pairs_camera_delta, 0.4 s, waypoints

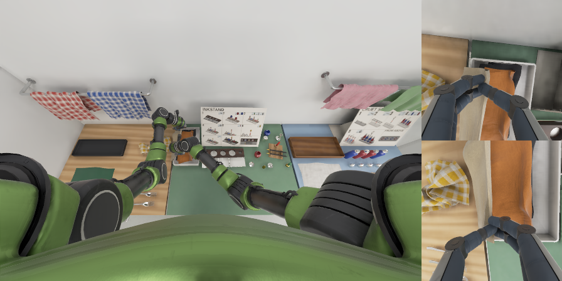R -219 75 924, -19 28 94, 98 9 17, 0, tips 0 0 139, 12 2 144, -12 8 145. L -206 -89 1007, 4 23 97, 100 -2 -3, 0, tips 0 -13 137, 12 -20 145, -12 -19 145. Base. Head 0 63. Camera 959, 0 -46 -89

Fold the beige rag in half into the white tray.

R: position x=+27 y=+8 z=+14 rotation rx=-1.8 ry=+0.5 rz=-0.8 thumb thumb_x=+0 thumb_y=+14 thumb_z=-9 index index_x=+0 index_y=-15 index_z=-8 middle middle_x=+0 middle_y=-17 middle_z=-8 | L: position x=+27 y=+8 z=+16 rotation rx=-0.2 ry=-0.3 rz=+0.6 thumb thumb_x=+0 thumb_y=-10 thumb_z=-7 index index_x=+0 index_y=+14 index_z=-5 middle middle_x=+0 middle_y=+15 middle_z=-5 | base forward=+0 left=+0 turn_left=+0.0
